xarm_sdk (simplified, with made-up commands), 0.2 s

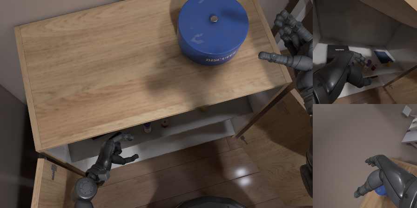R 532 -170 634, 71 69 14, 70 -70 -10, 96, tips 15 -12 123, 21 106 124, 4 106 125, -13 107 122, -28 104 102. L 472 196 145, 1 -83 -55, -100 -2 0, 49, tips 15 -15 125, 24 -78 125, 6 -79 126, -10 -40 66, -21 -40 60. Camera 252 171 1306, 28 -8 -96, -27 -96 0
right.set_servo_cartesian([531.9, -170.2, 634.0, -36.2, -80.1, -99.2])
right.set_gripper_position(850)
right.move_thumb(14.9, -12.0, 123.1)
right.move_index(21.1, 105.6, 124.2)
right.move_middle(3.9, 106.3, 125.3)
right.move_ring(-12.6, 106.7, 121.6)
right.move_little(-28.1, 104.4, 102.2)
left.set_servo_cartesian([472.3, 195.7, 144.8, 179.9, -56.6, -88.9])
left.set_gripper_position(430)
left.move_thumb(15.5, -14.9, 124.7)
left.move_index(23.8, -78.1, 125.5)
left.move_middle(6.5, -78.8, 125.8)
left.move_ring(-9.8, -40.3, 66.1)
left.move_little(-20.9, -39.5, 59.6)

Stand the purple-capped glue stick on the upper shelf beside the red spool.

right.set_servo_cartesian([531.9, -170.1, 634.1, -36.3, -80.1, -99.1])
left.set_servo_cartesian([460.5, 198.7, 150.0, 179.9, -56.5, -89.6])
left.set_gripper_position(428)
left.move_thumb(15.5, -15.0, 124.8)
left.move_index(23.8, -78.2, 125.5)
left.move_middle(6.4, -78.9, 125.7)
left.move_ring(-9.9, -39.8, 65.5)
left.move_little(-21.4, -39.4, 58.9)
